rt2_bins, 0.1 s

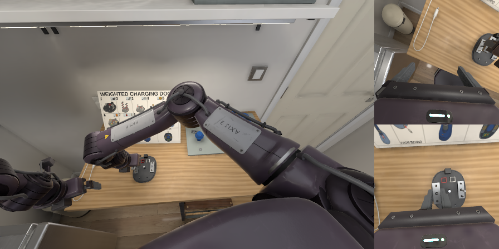R 496 87 68, 32 -11 -94, -33 -94 0, 19. L 412 270 135, 24 0 -97, 0 -100 0, 110. Base. Camera 129 -28 673, 61 -27 -75, -40 -92 0

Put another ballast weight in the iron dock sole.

0 128 128 128 128 128 128 255 128 128 128 128 128 128 0 128 128 128
